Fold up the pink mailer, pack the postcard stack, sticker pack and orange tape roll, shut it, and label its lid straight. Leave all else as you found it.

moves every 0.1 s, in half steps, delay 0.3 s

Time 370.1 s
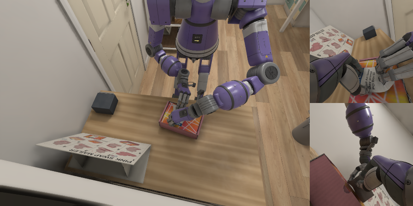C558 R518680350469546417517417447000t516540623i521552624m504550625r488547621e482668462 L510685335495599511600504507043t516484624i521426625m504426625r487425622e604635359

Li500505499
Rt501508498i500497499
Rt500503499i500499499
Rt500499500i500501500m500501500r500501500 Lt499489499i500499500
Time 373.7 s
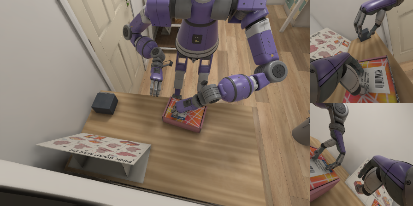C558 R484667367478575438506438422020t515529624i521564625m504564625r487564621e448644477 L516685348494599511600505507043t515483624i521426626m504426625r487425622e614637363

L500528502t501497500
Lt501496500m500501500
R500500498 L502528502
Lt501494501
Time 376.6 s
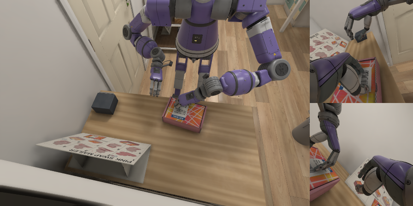C558 R484667367478576438506438422020t515529624i521564625m504564625r487564621e448644477 L521685358494599510599506509040t516481624i521425626m504426625r487425622e620639367

hold
L502500500
L504474499
L504452497
L511440492
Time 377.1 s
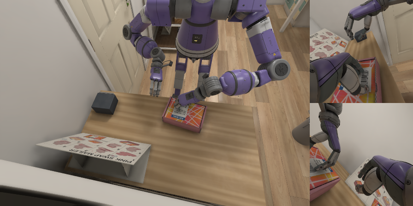C558 R484667368478576439506438422020t515529624i521564625m504564625r487564621e448644477 L521685358495599510600505509040t515481624i521425626m504426625r487425622e620639367

L535450479
L558456461
L570466452
L574468449
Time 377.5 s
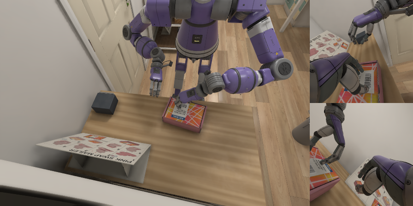C558 R484667367478576439506438422020t515529624i521564625m504564625r487564621e448644477 L523676357494599511599505509041t515481625i521425626m504426626r487425622e624635365

L574470449
L576470449
L574470449
L570472452
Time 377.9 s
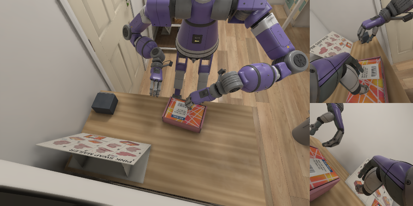C558 R484667367478576439506438422020t515529624i521564625m504564625r487564621e448644477 L537668347494599511599505509041t515481625i521425626m503426626r487425622e635627367

L545482469
hold
hold
hold
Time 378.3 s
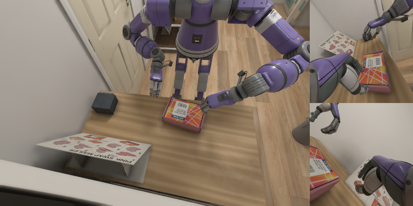C558 R484667367478576439506438422020t515529624i521564625m504564625r487564621e448644477 L552662337494599511599505509041t515481625i521425626m503426626r487425622e642621370

hold
hold
hold
hold
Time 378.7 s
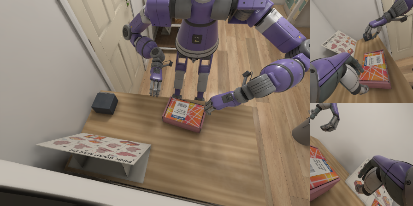C558 R484667367478576439506438422020t515529624i521564625m504564625r487564621e448644477 L553662337494599511599505509041t515481625i521425626m503426626r487425622e642621370

hold
hold
hold
hold
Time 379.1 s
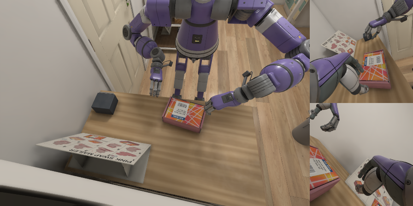C558 R484667367478576439506438422020t515529624i521564625m504564625r487564621e448644477 L553662337494599511599505509041t515481625i521425626m503426626r487425622e642621370

hold
hold
hold
hold
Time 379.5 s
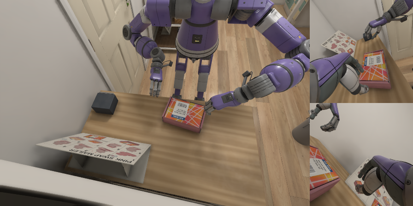C558 R484667367478576439506438422020t515529624i521564625m504564625r487564621e448644477 L553662337494599511599505509041t515481625i521425626m503426626r487425622e642621370

done
